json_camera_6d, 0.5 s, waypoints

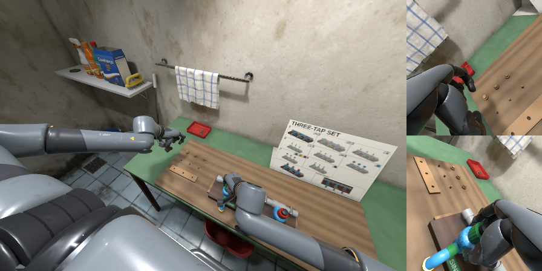R 114 245 607, -1 71 70, -9 -70 71, 36, tips 16 21 123, 26 75 125, 6 73 124, -13 40 63. L -143 55 693, 0 71 70, -61 56 -56, 22, tips 17 -19 107, 26 -73 109, 6 -44 74, -13 -40 66. Base. Camera 703, 0 -72 -69
{"right": {"position": [0.114, 0.245, 0.607], "rotation": [-0.996, 0.061, -0.070, -0.093, -0.697, 0.711], "gripper": 0.036, "thumb": [0.016, 0.021, 0.123], "index": [0.026, 0.075, 0.125], "middle": [0.006, 0.073, 0.124], "ring": [-0.013, 0.040, 0.063]}, "left": {"position": [-0.143, 0.055, 0.693], "rotation": [0.789, 0.431, -0.438, -0.614, 0.555, -0.560], "gripper": 0.022, "thumb": [0.017, -0.019, 0.107], "index": [0.026, -0.073, 0.109], "middle": [0.006, -0.044, 0.074], "ring": [-0.013, -0.040, 0.066]}, "base": [0.000, 0.000, 0.000]}

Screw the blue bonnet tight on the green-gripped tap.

{"right": {"position": [0.113, 0.248, 0.608], "rotation": [-0.821, -0.393, 0.414, 0.571, -0.572, 0.589], "gripper": 0.021, "thumb": [0.018, 0.038, 0.119], "index": [0.025, 0.063, 0.123], "middle": [0.006, 0.064, 0.122], "ring": [-0.013, 0.040, 0.059]}, "left": {"position": [-0.143, 0.055, 0.694], "rotation": [0.789, 0.431, -0.438, -0.615, 0.555, -0.561], "gripper": 0.022, "thumb": [0.017, -0.019, 0.107], "index": [0.027, -0.073, 0.109], "middle": [0.006, -0.044, 0.074], "ring": [-0.013, -0.040, 0.066]}, "base": [0.000, 0.000, 0.000]}
